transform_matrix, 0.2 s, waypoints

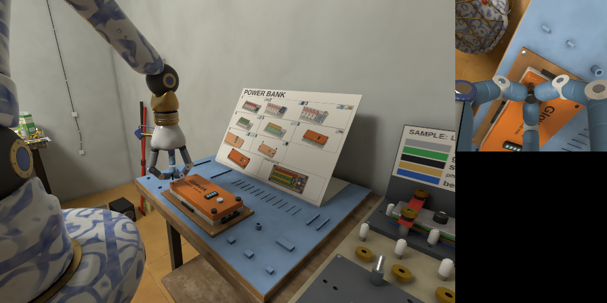R 344 191 920, 0 0 -100, 98 17 0, 10, tips 0 -13 132, 11 6 132, -11 6 132. Base. Camera 197 -349 1184, 48 81 -33, 86 -51 -1
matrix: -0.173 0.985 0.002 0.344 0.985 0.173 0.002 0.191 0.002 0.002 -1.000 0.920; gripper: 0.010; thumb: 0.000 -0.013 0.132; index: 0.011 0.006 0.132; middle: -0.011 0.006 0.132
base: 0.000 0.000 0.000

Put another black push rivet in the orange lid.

matrix: -0.173 0.985 0.001 0.344 0.985 0.173 0.000 0.191 0.000 0.002 -1.000 0.918; gripper: 0.000; thumb: 0.000 -0.011 0.131; index: 0.009 0.005 0.131; middle: -0.010 0.005 0.131
